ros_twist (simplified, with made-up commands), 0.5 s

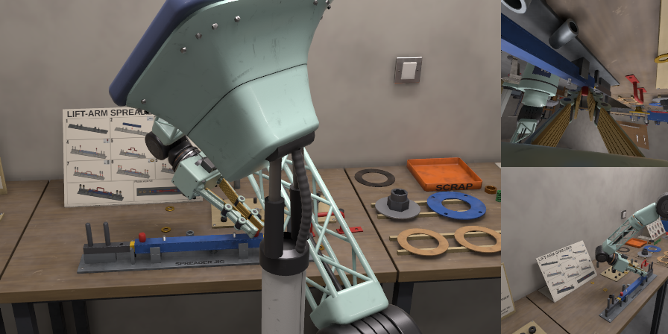R 631 -156 82, -81 -31 -49, 36 -93 0, 16. Base. Camera -490 549 869, 77 -48 -42, -53 -85 0

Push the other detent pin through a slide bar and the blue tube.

twist: {linear: {x: 0.000, y: 0.000, z: 0.013}, angular: {x: 0.00, y: 0.00, z: 0.00}}
gripper: {position: 0.000}
cmd_vel: {linear: {x: 0.000, y: 0.000}, angular: {z: 0.000}}
